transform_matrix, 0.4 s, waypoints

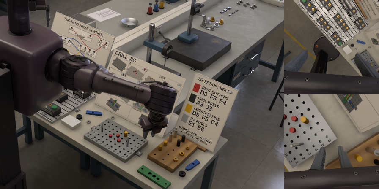R 420 -355 84, 17 26 -95, 83 -56 0, 29. L 367 249 454, 0 0 -100, 64 -77 0, 110. Base. Camera -858 -992 1274, 73 39 -57, 52 -85 8
right matrix: 0.534 0.828 0.172 0.420 0.786 -0.561 0.260 -0.355 0.311 -0.004 -0.950 0.084; gripper: 0.029
left matrix: 0.768 0.641 0.001 0.367 0.641 -0.768 0.001 0.249 0.001 0.000 -1.000 0.454; gripper: 0.110
base: 0.000 0.000 0.000

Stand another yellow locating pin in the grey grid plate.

right matrix: 0.758 0.652 0.008 0.424 0.652 -0.758 0.008 -0.409 0.011 -0.001 -1.000 0.082
left matrix: 0.768 0.641 0.002 0.367 0.641 -0.768 0.001 0.249 0.002 0.001 -1.000 0.454
